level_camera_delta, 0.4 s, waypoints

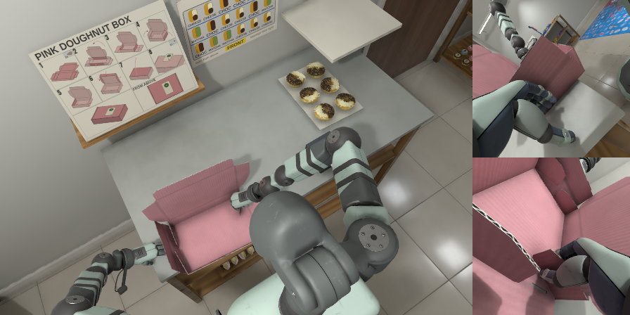R -65 1172 465, -9 98 15, -98 -7 -17, 0, tips 12 34 104, 19 43 105, 3 42 105, -10 40 101. L -343 1152 277, 22 97 12, -86 26 -44, 52, tips 13 -2 105, 18 -67 105, 3 -67 105, -10 -68 102. Base. Camera 1987, -6 86 50, 100 7 0

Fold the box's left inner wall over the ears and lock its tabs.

R502506500500500499500t500518492i497484493m500497499r501498499 L520467511513500475479t500482499i500509499m500507499r500503500 B500500500
